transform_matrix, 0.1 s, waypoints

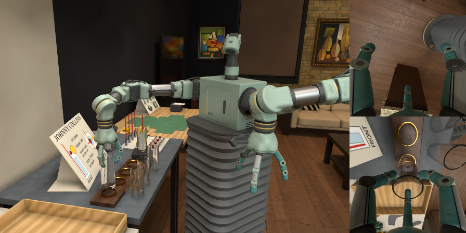R 603 -120 176, 0 0 -100, -24 97 0, 54, tips 0 -35 147, 31 18 147, -30 17 147. L 320 440 271, 0 0 -100, 0 -100 0, 142, tips 0 82 147, 71 -41 147, -71 -41 147. Base. Camera 967 938 670, -54 -80 -26, -83 55 1
right matrix: -0.971 -0.238 0.001 0.603 -0.238 0.971 0.001 -0.120 -0.001 0.001 -1.000 0.176; gripper: 0.054; thumb: 0.000 -0.035 0.147; index: 0.031 0.018 0.147; middle: -0.030 0.017 0.147
left matrix: 1.000 0.000 -0.002 0.320 0.000 -1.000 -0.003 0.440 -0.002 0.003 -1.000 0.271; gripper: 0.142; thumb: 0.000 0.082 0.147; index: 0.071 -0.041 0.147; middle: -0.071 -0.041 0.147
base: 0.000 0.000 0.000

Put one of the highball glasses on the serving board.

right matrix: -0.971 -0.238 0.001 0.602 -0.238 0.971 0.002 -0.119 -0.001 0.002 -1.000 0.173; gripper: 0.039; thumb: 0.000 -0.023 0.143; index: 0.015 0.009 0.142; middle: -0.016 0.009 0.142
left matrix: 1.000 0.000 -0.002 0.320 0.000 -1.000 -0.001 0.440 -0.002 0.001 -1.000 0.272
base: -0.001 -0.001 0.000
